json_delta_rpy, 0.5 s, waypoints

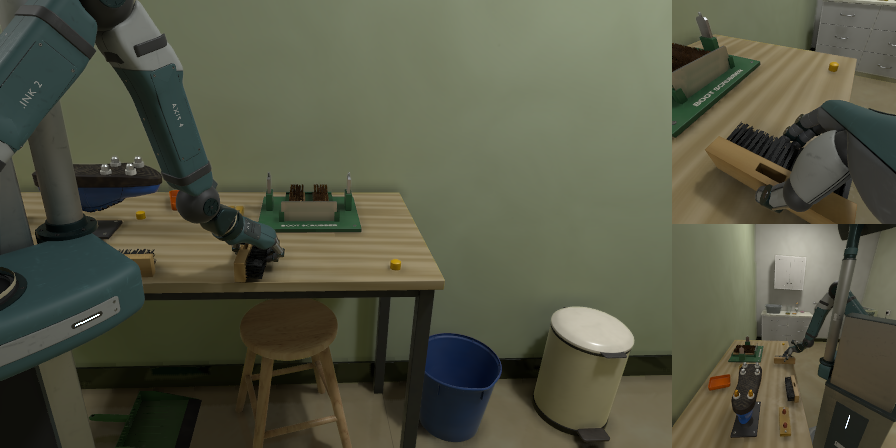R -7 514 36, -54 30 -79, 65 75 -16, 52, tips 15 13 124, 21 81 125, 4 81 125. Base. Camera 744 -76 522, -60 69 -40, 75 67 2

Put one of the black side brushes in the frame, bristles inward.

{"arm": {"position": {"x": 62.0, "y": 35.3, "z": 48.2}, "rotation": {"roll": 0.3, "pitch": 0.1, "yaw": -6.8}, "grip": 0.40, "thumb": {"thumb_x": 1.2, "thumb_y": 16.4, "thumb_z": -2.1}, "index": {"index_x": -0.4, "index_y": -11.7, "index_z": -1.2}, "middle": {"middle_x": 0.2, "middle_y": -6.5, "middle_z": -1.1}}, "base": {"forward": -0.3, "left": 0.0, "turn_left": 0.0}}
